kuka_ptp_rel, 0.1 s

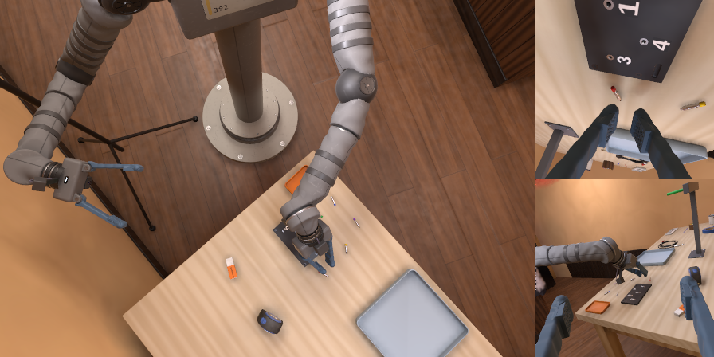R joints -7 40 36 104 -87 92 -82, 456 -400 258, 56 83 -7, 82 -56 -11, 124. L joints 68 -1 -79 47 48 -78 -78, 787 17 52, 65 16 -74, -32 94 -8, 16. Camera 637 -111 1053, -14 5 -99, 32 95 0

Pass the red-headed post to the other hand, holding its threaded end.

L: PTP_REL {A1 0.01, A2 -0.27, A3 -1.29, A4 -1.60, A5 -1.69, A6 3.72, A7 -2.84}
